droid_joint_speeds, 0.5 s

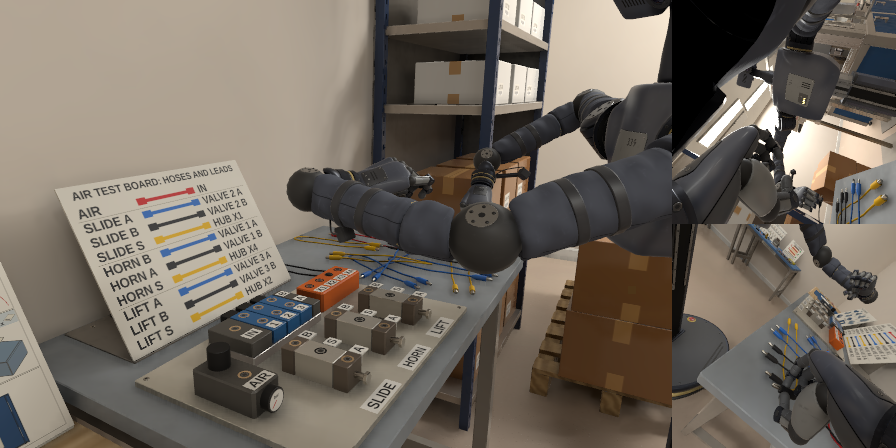R joints 50 103 -78 118 134 -49 -90, 316 -366 887, 5 9 -99, 21 97 10, 0, tips 17 37 105, 19 57 107, 7 44 67, -10 40 60, -21 40 54. L joints 68 14 -57 53 148 -115 -117, 474 17 1053, -46 -72 -52, 77 -2 -64, 13, tips 18 -27 106, 17 -67 107, 6 -43 74, -9 -40 66, -21 -39 60. Torso joints 678. Base. Camera 448 938 1251, 18 -95 -25, -98 -19 0

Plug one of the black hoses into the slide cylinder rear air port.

[0.17, -0.34, 0.32, 0.00, 0.04, -0.12, 0.29, 1.00, 0.000, 0.000, 0.000, 0.000, 0.000, -0.002, 0.000, 0.002, -0.006, 0.000, 0.002, -0.003, -0.001, 0.002, -0.005, 0.00, 0.00, 0.00, 0.01, 0.00, 0.00, 0.00, 0.87, 0.000, 0.000, 0.000, 0.000, 0.000, 0.000, 0.000, 0.000, 0.000, 0.000, 0.000, 0.000, 0.000, 0.000, 0.000, 0.000, 0.000, 0.000, 0.000]
